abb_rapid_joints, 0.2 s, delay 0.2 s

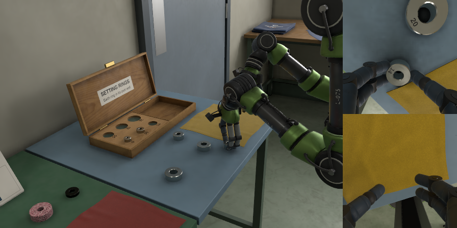R joints -13 -6 133 36 -103 134, 385 -87 82, 0 0 -100, -26 -97 0, 44, tips 0 -31 145, 12 30 147, -12 31 147. L joints -16 -16 131 15 -78 158, 383 103 21, 0 0 -100, 77 -64 0, 28, tips 0 22 145, 12 -23 147, -12 -23 147. Torso joints 582. Base. Camera -41 1047 625, 52 -74 -43, -83 -55 -6
T_ROB_R: MoveAbsJ [-12.9,-5.8,133.5,35.8,-103.5,134.1], vmax, fine, tool0;
T_ROB_R: g_MoveTo 44.5;
T_ROB_R: Set_thumb [0.0,-31.1,145.3];
T_ROB_R: Set_index [11.5,30.3,146.7];
T_ROB_R: Set_middle [-11.5,30.6,146.6];
T_ROB_L: MoveAbsJ [-16.3,-16.0,131.3,15.2,-78.2,158.4], vmax, fine, tool0;
T_ROB_L: g_MoveTo 28.0;
T_ROB_L: Set_thumb [0.0,22.3,145.0];
T_ROB_L: Set_index [11.5,-22.9,146.6];
T_ROB_L: Set_middle [-11.5,-22.6,146.6];
Set_torso [581.6];
Set_base [0.0,0.0,0.0];

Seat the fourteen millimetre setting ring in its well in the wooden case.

T_ROB_R: g_MoveTo 44.2;
T_ROB_R: Set_thumb [0.0,-30.4,145.2];
T_ROB_R: Set_index [11.5,29.8,146.7];
T_ROB_R: Set_middle [-11.5,30.7,146.5];
T_ROB_L: MoveAbsJ [-16.1,-13.2,135.2,15.1,-84.7,160.0], vmax, fine, tool0;
T_ROB_L: g_MoveTo 13.0;
T_ROB_L: Set_thumb [0.0,9.3,141.0];
T_ROB_L: Set_index [11.5,-12.3,143.3];
T_ROB_L: Set_middle [-11.5,-12.6,143.5];
Set_base [0.0,-0.2,0.0];
